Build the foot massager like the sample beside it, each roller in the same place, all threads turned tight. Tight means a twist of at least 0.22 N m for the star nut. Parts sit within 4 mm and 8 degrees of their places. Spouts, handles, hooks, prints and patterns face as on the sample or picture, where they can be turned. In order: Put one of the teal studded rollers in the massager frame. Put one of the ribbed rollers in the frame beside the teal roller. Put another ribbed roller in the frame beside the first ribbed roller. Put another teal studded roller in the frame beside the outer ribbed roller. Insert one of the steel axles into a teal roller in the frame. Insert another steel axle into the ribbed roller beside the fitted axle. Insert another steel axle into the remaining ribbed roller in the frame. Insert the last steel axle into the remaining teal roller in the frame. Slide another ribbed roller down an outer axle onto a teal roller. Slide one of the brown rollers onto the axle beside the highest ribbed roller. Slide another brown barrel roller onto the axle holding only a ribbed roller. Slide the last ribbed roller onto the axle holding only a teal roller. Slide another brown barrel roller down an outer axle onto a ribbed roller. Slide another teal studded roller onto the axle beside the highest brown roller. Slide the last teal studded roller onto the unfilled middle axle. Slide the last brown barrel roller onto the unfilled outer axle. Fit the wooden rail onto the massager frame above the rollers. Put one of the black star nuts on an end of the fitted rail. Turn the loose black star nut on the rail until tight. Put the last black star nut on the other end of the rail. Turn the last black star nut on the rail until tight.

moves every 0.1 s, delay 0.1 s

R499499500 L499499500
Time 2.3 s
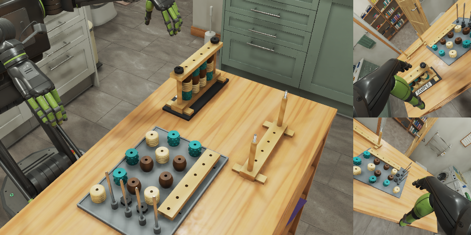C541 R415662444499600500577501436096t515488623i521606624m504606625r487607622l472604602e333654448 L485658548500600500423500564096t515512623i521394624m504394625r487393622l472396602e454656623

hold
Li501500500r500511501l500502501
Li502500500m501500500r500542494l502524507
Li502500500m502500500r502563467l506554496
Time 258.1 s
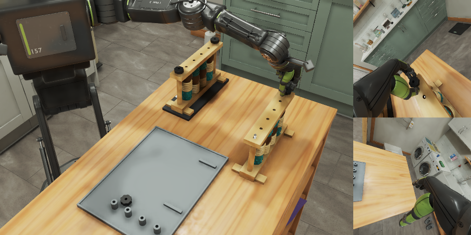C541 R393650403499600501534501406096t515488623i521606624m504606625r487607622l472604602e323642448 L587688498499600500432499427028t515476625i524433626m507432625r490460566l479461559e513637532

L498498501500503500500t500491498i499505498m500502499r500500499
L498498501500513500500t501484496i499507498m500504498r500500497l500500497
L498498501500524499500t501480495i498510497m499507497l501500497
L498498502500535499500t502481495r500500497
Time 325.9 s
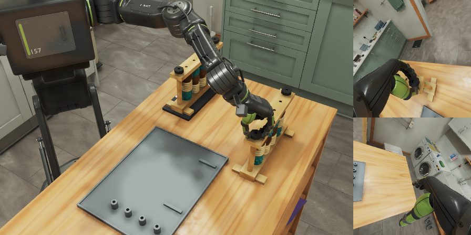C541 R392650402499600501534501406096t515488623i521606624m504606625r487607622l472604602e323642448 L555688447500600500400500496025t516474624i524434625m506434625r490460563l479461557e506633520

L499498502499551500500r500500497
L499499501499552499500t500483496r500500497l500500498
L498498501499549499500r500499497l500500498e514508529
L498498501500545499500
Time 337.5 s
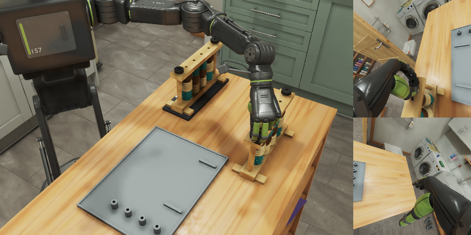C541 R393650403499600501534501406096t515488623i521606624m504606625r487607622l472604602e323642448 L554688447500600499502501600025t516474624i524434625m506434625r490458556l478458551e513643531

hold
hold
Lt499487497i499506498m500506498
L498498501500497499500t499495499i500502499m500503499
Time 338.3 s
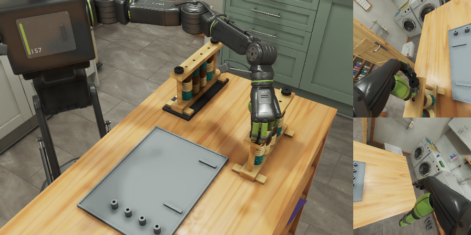C541 R393650403499600501534501406096t515488623i521606624m504606625r487607622l472604602e323642448 L554688447501600499491501600029t515476624i524433625m506432625r490457555l478458551e515642536

L498498501499461501500t500505500i499491500m500494500r500502506l501502505
L498498501499460501500i499495500r500502504l500502504e497485497
L499498501500459500500m501500500r500503504l501502504
L499498500500456500500i500501500r500501505l501502503
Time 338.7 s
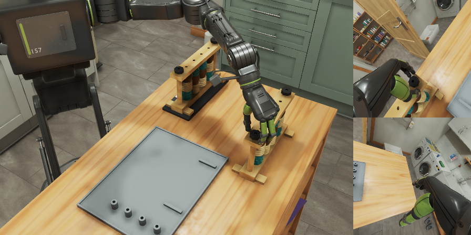C541 R393650403499600501534501406096t515488623i521606624m504606625r487607622l472604602e323642448 L554689447500600499434501575043t515482624i523423625m506424625r490459560l478460555e515634538

L499498500500451501500
L499499501500448501500r500499503e478493456
L499499501500447500500r500500502l500499501
L498497501500453500500
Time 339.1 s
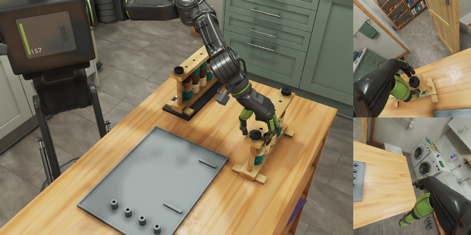C541 R393650403499600501534501406096t515488623i521606624m504606625r487607622l472604602e323642448 L555689447500600499403500523043t515482624i523424625m507425625r490460565l479462558e510632528

L497499501500462501500r500500501l500499501
L497500502500476501500l500500501
L497500502501490500500l500500501
hold
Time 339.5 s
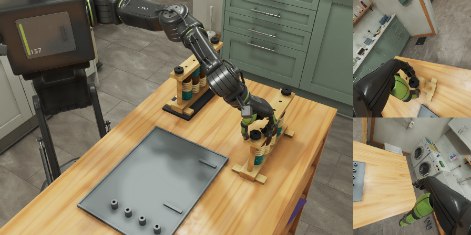C541 R393650402499600501534501406096t515488623i521606624m504606625r487607622l472604602e323642448 L555688447500600499406499467043t515482624i523424625m507425625r490460566l479461559e498636510

L499498503500500500500
hold
L498499502t500498500i500502500m500502500
L498499501500500500500t500495500i500505500m500505500
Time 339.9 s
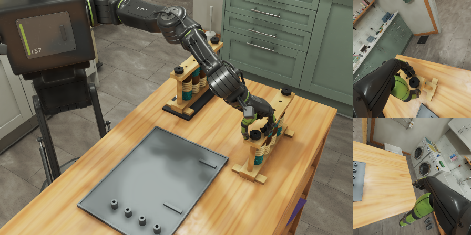C541 R393650403499600500534501406096t515488623i521606624m504606625r487607622l472604602e323642448 L555688447500600499406500467043t515482624i523424625m507425625r490460566l478461559e498636510

L498499501500499500500
Lt500495500i500505500m500505500
Lt500496500i500504500m500505500
Lt500496500i500504500m500505500
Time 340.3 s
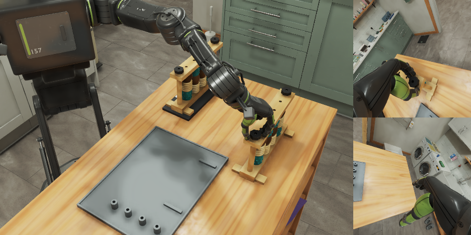C541 R393650402499600501534501406096t515488623i521606624m504606625r487607622l472604602e323642448 L554689447500600499406499466032t515477624i523430625m507430625r490460566l478461559e498636509

Lt499496500i500504500m499500500
Lt499501500i500505500m500499500
L499498502500501500500t500498499i500501500m500502499
L499498502500510500500t501491498i500503499m500506499r500500498l501500499
L498499502500522499500t501486497i499504498m500507498r500500497l501500497
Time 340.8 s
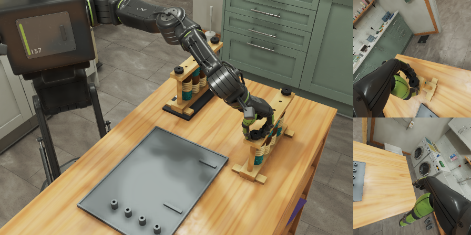C541 R393650402499600501534501406096t515488623i521606624m504606625r487607622l472604602e323642448 L555688447500600499405500468029t515476624i524433626m506432625r490460566l478461559e500635511

L498499502500536499500t501488498r500500497e527487539
L499499501500546500500t500488497i499505499r500500497l501500497
L499499501500551500500t500487497i499506499m500506498r500500497l501499497
L498499501499552500500t499485496i499508498m500507497r500500497
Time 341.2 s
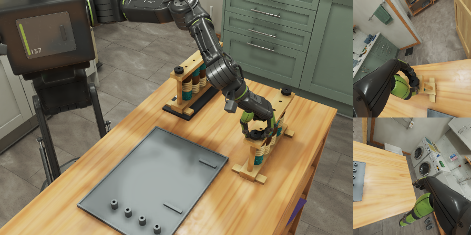C541 R393650403499600501534501406096t515488623i521606624m504606625r487607622l472604602e323642448 L554688447500600500403500523026t516474624i523433625m506433625r490460562l479461556e511632530

L498499501499549500500t500484496i499509498m500508497r500500497l500500498
L498499501500544500500r500500497l500500498e508509519
L498498501500541500500
L498498500500540500500r500499498l500499498
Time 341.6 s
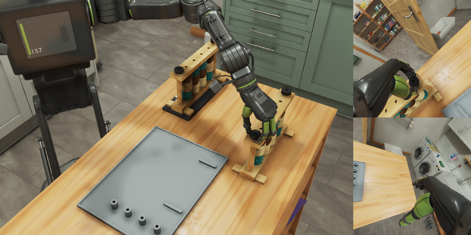C541 R393650403499600501534501406096t515488623i521606624m504606625r487607622l472604602e323642448 L554688447500600499434501575026t516473624i523433625m506433625r491460559l479461553e515635539

L498499500499539500500
L498498500499538499500
L498498501500535499500r499499499l500499499
L497499501500527499500
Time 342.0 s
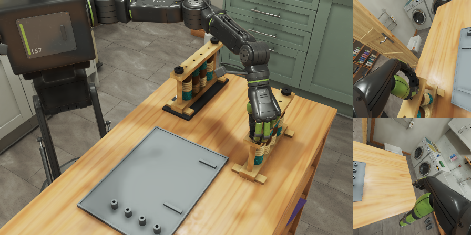C541 R393650403499600501534501406096t515488623i521606624m504606625r487607622l472604602e323642448 L555688447500600499485501599026t516474624i523433625m506433625r491459557l479460551e515641537

L497499501499514499500
Lt500484495r500498499l500499500
L498498501500501500500
hold
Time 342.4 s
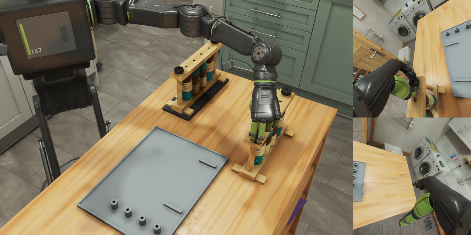C541 R393650402499600501535501406096t515488623i521606624m504606625r487607622l472604602e323642448 L555688447501600498509502600026t516474624i523433625m506434625r490458556l478458551e513643531

hold
hold
L497498501500499500500t500491498i500504499m500504499
L498498501500497500500t500499500i500501500m500501500
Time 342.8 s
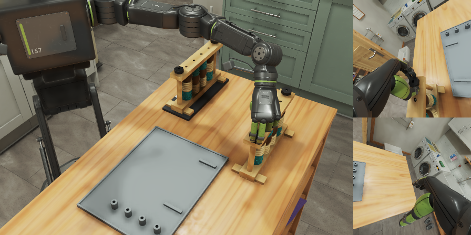C541 R393650403499600501534501406096t515488623i521606624m504606625r487607622l472604602e323642448 L554688447500600498510502600026t516474624i523434625m506434625r490457556l478458551e512643530

L498498501500487500500t500502500i500498500m500498500
L498499501500476500500t500503500i500496500m500496500
L498499502500467500500t501506500i500491500m500491500r500501502l500501501
L498498501500463500500t501507500r500502504l500502504
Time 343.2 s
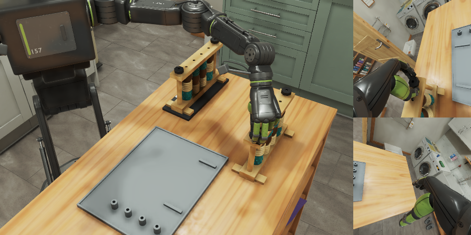C541 R393650403499600501534501406096t515488623i521606624m504606625r487607622l472604602e323642448 L554689447500600499485501599033t515478624i524431625m507431625r490457556l478458551e515642536

L498498501500461500500t500504500r500501503l501503504
L498498500499460500500t499501500r500501506l501501505
L499498500499459500500
L499498500500456501500r500501505l500500503
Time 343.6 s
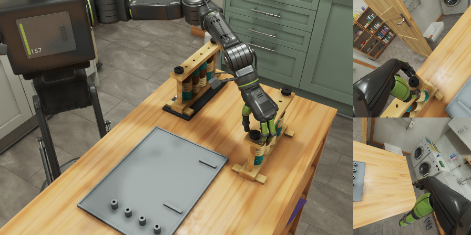C541 R393650403499600501534501406096t515488623i521606624m504606625r487607622l472604602e323642448 L554688447501600499429501570044t515483624i524424625m507424625r490459563l479460557e515636539

L499499501500451501500t500499500r500500502e485490466
L499498501500448500500r500500502l500500502
L500497501500447500500
L498499502500453500500l501500501
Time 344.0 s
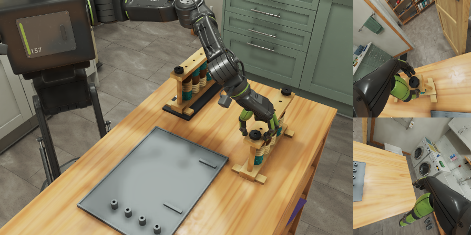C541 R393650403499600501535501406096t515488623i521606624m504606625r487607622l472604602e323642448 L555688447500600499401500514043t515482624i524424625m507424625r490460565l478461559e510633528

L498499501500462500500
L498499502500476501500
L497499502500490501500
L498499503
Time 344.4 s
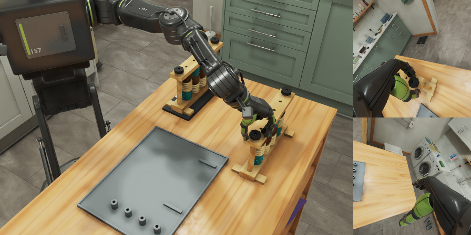C541 R392650402499600501535501406096t515488623i521606624m504606625r487607622l472604602e323642448 L554688446500600499406499467043t515482624i524424625m507424625r490459566l479461559e499637510

hold
Lt500498500i500503500m500503500
Lt500495500i500505500m500505500
L498499501500499500500i500505500m500505500
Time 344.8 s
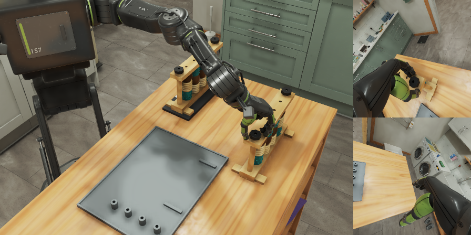C541 R393650403499600501534501406096t515488623i521606624m504606625r487607622l472604602e323642448 L555688447500600499406499467041t515481624i524426625m506426625r490459566l479461559e499637510

Lt500496500i500505500m500505500
Lt500496500i500505500m500505500
Lt500496500i500505500m500505500
Lt500496500i500505500m500502500
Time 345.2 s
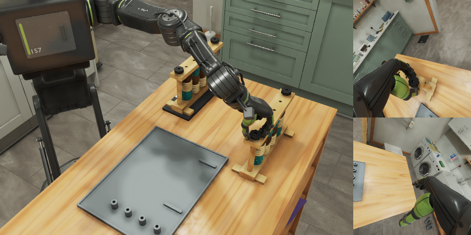C541 R393650402499600501534501406096t515488623i521606624m504606625r487607622l472604602e323642448 L554689447500600499406499466029t515476624i524432626m507432626r490459566l479461559e498637510

L499498502500501500500t500498499i500501499
Lt500492498i499504499m500504498r500500499l500500499
L498498502500510499500t501485496i499506498m499507497r500500497l500500497
L498498502500522499500t501482496i499508498m499508497e520489526
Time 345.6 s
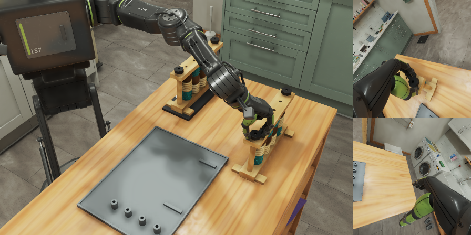C541 R393650402499600501534501406096t515488623i521606624m504606625r487607622l472604602e323642448 L555689447500600499405500468027t515475624i524434625m507433625r490459565l479461559e498637510

L499498502500535500500i499509498m500509497r500500497l501500497
L499498502500546500500r500500497
L499499502500551500500l501499498
L499499501500552500500r500500497l500500498e518504538
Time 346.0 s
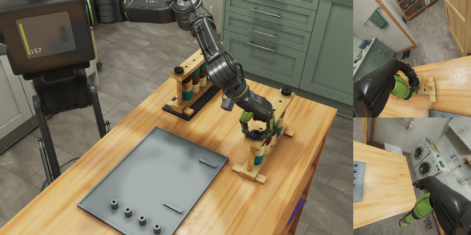C541 R393650403499600501534501406096t515488623i521606624m504606625r487607622l472604602e323642448 L554689447500600500403500523025t516473624i524434626m506433625r490460561l479460555e509633526

L499499501499549500500
L498499501499545499500r500499497l500500498
L499499501499542499500
L499499501500540500500
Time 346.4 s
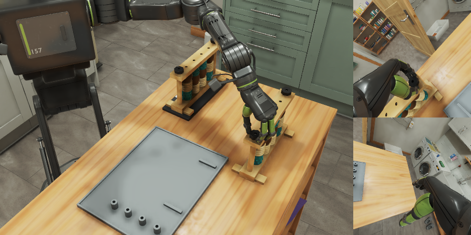C541 R393650403499600501534501406096t515488623i521606624m504606625r487607622l472604602e323642448 L554689447501600499446501584025t516474624i524434626m507433625r491459558l479460553e516638540

L499499501500539500500t499484496r499499498l500499499
L498499501500537499500
L499498501500535499500
L499499501499527499500t500484495r500499499l500499499
